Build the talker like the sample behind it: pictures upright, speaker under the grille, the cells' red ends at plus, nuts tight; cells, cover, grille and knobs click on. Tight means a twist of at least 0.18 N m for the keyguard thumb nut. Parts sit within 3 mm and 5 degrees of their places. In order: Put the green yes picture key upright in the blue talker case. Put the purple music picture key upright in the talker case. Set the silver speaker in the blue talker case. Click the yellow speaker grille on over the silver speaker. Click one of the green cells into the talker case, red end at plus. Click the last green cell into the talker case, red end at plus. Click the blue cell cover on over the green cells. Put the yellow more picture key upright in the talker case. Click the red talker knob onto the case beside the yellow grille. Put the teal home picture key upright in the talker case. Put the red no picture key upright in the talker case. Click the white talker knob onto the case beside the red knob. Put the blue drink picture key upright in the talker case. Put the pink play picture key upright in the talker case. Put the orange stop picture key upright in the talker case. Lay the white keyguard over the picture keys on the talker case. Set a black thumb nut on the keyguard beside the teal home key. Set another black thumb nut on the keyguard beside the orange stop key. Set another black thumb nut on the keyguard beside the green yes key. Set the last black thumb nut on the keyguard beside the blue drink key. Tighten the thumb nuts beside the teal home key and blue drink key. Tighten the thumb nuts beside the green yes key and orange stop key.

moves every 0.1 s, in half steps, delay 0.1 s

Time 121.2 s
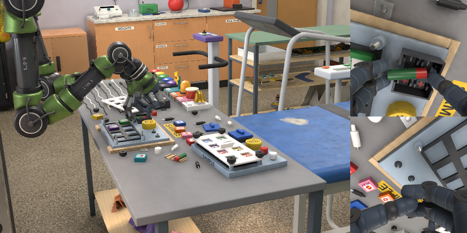C518 R476618634505594532401500517000t500501623i512501627m488501627e385612601 L465637678501600501587499548048t500533645i512466646m488469647e374610701

R481518647518450500500t500498502i500501501m500501501
R483536626517458502500t500495503i500503502m500503502
R487560592514466502500t500495503i500503502m500503502
R492572552510476501500
R496566523i500502501m500502501
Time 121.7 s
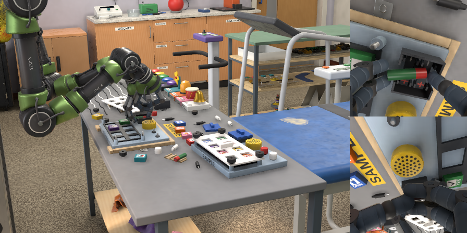C518 R473626661492590543401500483000t500497626i512503630m488503630e389612602 L465637678501600501588499548048t500533644i512466646m488469647e374610701

R498546506503496500500
Rt500497501
hold
R499500502
R499500502 Lt500501500
Rt500500501
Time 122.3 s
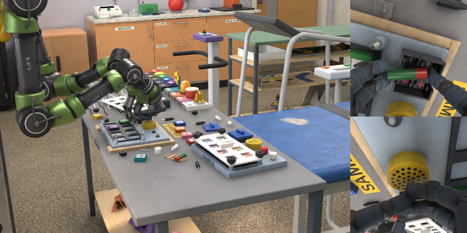C518 R473634663491589544402500480000t500495627i512505631m488505631e387612601 L465637678501600501588499548049t500534645i512466646m488469647e374610701

Rt500504498i500497498m500497498
Rt500513491i500490493m500490493 Lt500498501i500504500m500502499
R499502502t500515488i500487491m500487491 L496502502t500497501i500505500
R499506502t500509492i500491494m500491494 Lt500500501i500501500
R497508500t500503498i500496498m500496498 Lt500492499i500505499m500508499
R497508500t500499500i500499500m500499500 L497502503t500481494i500514497m500516496
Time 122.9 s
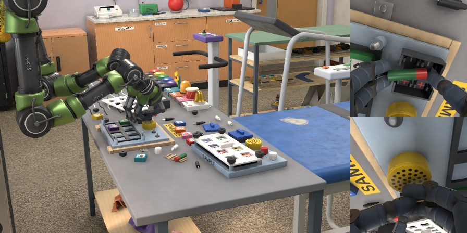C518 R473635663491589544402500480000t500499624i512502628m488502628e387612601 L464637678501600501588499548046t500532645i512469647m488471646e374610701

R497508500t500496503i500502502m500502502 Lt500473490i500520494m500522493
R499508502t500496503i500503502m500503502 L496500502t500478493i500516496m500518495
R497512500t500497502 Lt500483495i500513497m500515496
R497514500 L496500502t500490498i500507499m500510498
Rm500501500 L496498502t500495500i500502500m500505500
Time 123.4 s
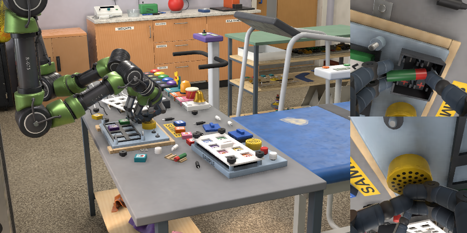C518 R473636663491589544402500480000t500496626i512503628m488505631e386612601 L465637678501600501588499548039t500529644i512473646m488474646e374610701

R497514500t500498501i500503503 Lt500496500
L496496502i500502500
L497494503m500504499
Rm500499500 L499492502t500496499i500501499m500503499
L499490502t500497500i500500499
L497486503t500498500m500502500
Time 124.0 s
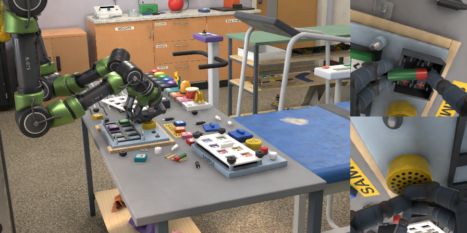C518 R473636663491589544402500480000t500495626i512503627m488505631e386612601 L464637678501600501587499549041t500531645i512472647m488474647e374610701

L496484502m500503499
Rm500499499 Li500502500
hold
L499496502t500496499i500503500m500504499
R498512499m500499500 Li500503499
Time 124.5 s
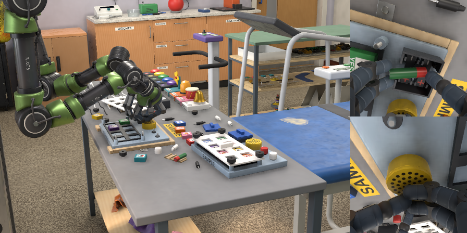C518 R473636663491589544402500480000t500494626i512503626m488504631e386612601 L464635678501600501587499549042t500531645i512470647m488474647e374610700

L499498502500500500500
Rm500498500 Lt500498500i500502500m500502500
Rm500498499 L500498503499506502500t500499500i500501500m500501500
L502500504497512503500t500501500i500499500m500499500
L502502504498516506500t500503500i500498500m500498500
